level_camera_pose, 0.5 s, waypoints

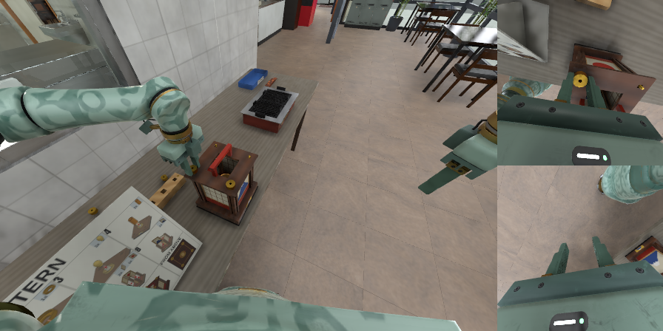R 390 287 194, 1 100 1, -90 1 -43, 46. L -168 384 313, 0 100 -1, 44 1 90, 25. Base. Camera 1418, 0 77 64, 100 0 0
R598572298501600501410501457046 L458596328500600499544501590025 B500500500

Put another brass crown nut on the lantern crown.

R598572298500600502410501457046 L458596328500600499600500504019
